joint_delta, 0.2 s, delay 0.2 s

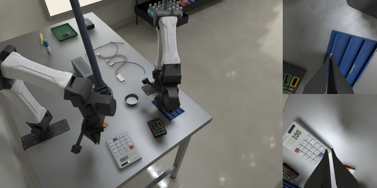R joints 50 -7 117 65 90 -96, 265 -124 98, 6 7 -100, -56 -82 -9, 8. L joints 26 -13 141 53 90 35, 188 212 17, 0 1 -100, -16 99 1, 4. Camera 670 -161 814, -56 32 -76, 49 87 0

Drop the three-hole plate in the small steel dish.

L505501496505500484499
